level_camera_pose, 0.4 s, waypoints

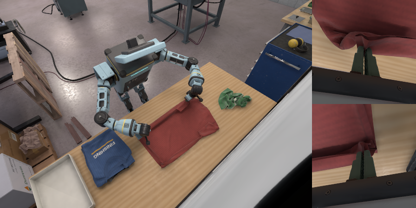R -150 1145 562, -23 93 29, -78 1 -63, 3. L 247 1124 888, -21 94 26, -77 1 -64, 5. Base. Camera 1207, -2 80 60, 100 3 0
R462786390477593529422501437003 L562781472479594526423501436005 B500500500

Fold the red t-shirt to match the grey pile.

R467792386468586540422500437005 L567789466472590535423501436000
